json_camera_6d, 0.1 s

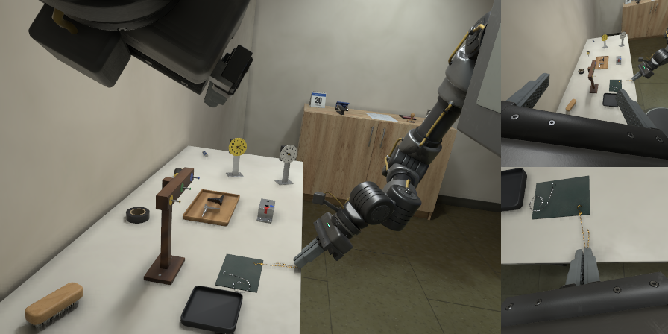R 115 217 828, -72 66 21, -3 -33 94, 3. L -78 -87 263, -18 -1 98, 86 49 16, 110. Camera 1285, 10 -94 -33
{"right": {"position": [0.115, 0.217, 0.828], "rotation": [-0.698, -0.668, -0.258, -0.029, -0.334, 0.942], "gripper": 0.003}, "left": {"position": [-0.078, -0.087, 0.263], "rotation": [0.480, -0.873, 0.085, 0.858, 0.487, 0.163], "gripper": 0.110}}

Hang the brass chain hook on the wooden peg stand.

{"right": {"position": [0.116, 0.217, 0.827], "rotation": [-0.699, -0.667, -0.258, -0.028, -0.335, 0.942], "gripper": 0.006}, "left": {"position": [-0.078, -0.086, 0.262], "rotation": [0.480, -0.873, 0.085, 0.858, 0.487, 0.163], "gripper": 0.110}}
